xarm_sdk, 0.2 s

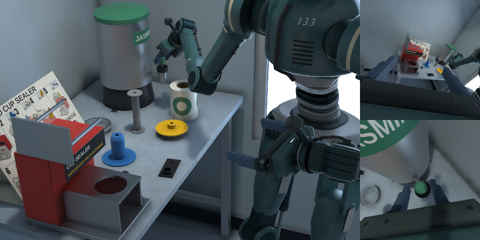R 16 -761 203, 11 -64 -76, -99 -16 -1, 46. L 498 270 488, 18 -97 -14, -96 -21 19, 110. Base. Camera 1223 1045 1114, -51 -72 -48, -80 59 -3
right.set_servo_cartesian([16.4, -760.6, 203.1, -179.6, -40.6, -81.1])
right.set_gripper_position(358)
left.set_servo_cartesian([498.1, 269.9, 488.1, 127.6, -76.4, -26.2])
left.set_gripper_position(850)
base.move(0.0, 0.0, 0.0)

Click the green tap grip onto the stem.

right.set_servo_cartesian([15.0, -754.0, 213.1, -179.6, -40.5, -81.0])
left.set_servo_cartesian([498.1, 269.7, 488.1, 127.6, -76.4, -26.2])
base.move(-0.2, -0.1, 0.0)
